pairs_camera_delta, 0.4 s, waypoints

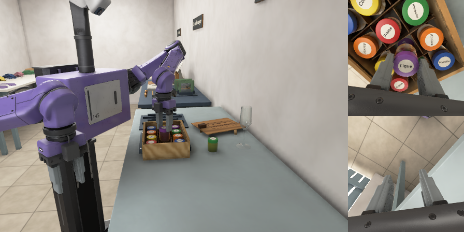R -262 165 570, 1 95 30, 63 -24 74, 46. L -41 48 977, 1 95 30, 78 18 -60, 43. Base. Camera 434, -1 -95 -30

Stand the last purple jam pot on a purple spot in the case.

R: position x=+0 y=+0 z=+0 | L: position x=+1 y=+16 z=+6 rotation rx=+0.5 ry=+0.0 rz=-0.2 grip=-2 | base forward=+0 left=+0 turn_left=+0.0
